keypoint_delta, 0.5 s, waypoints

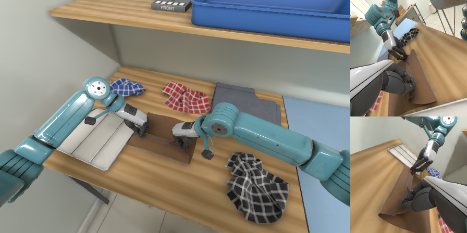R 26 504 299, 0 100 -1, -86 0 51, 0, tips 14 42 125, 20 49 125, 5 50 126. L -133 492 347, 0 100 1, -100 0 9, 0, tips 14 -47 123, 23 -49 125, 4 -44 124. Base. Head 9 49. Camera 1323, 0 75 66, 100 0 0

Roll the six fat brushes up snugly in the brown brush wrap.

R507495514496500489496500489t503521491i500487494m500493497 L502499517498499488498499488t503484493i496512495m501504498 B500500500
